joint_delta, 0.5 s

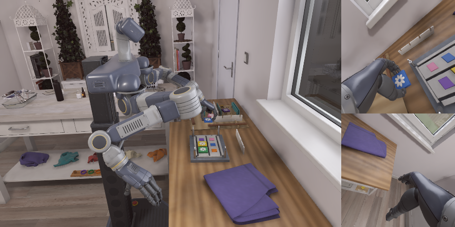R joints 46 101 101 111 -73 -105 -140, 140 -526 200, 0 0 -100, 96 -27 0, 96, tips 15 -12 123, 21 106 124, 4 106 125, -13 107 122, -28 104 102. L joints 64 80 -104 112 46 -61 60, 470 228 118, -6 1 -100, -100 1 6, 47, tips 15 -16 124, 24 -78 125, 7 -78 125, -10 -43 55, -22 -42 51. Torso joints 579. Base. Camera 266 -1129 755, -2 92 -40, 100 0 -5

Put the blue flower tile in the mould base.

R501500500500499499500500 L227466547443478366646486t501484498i499508499m500508498r500500500l500500500 B500500500
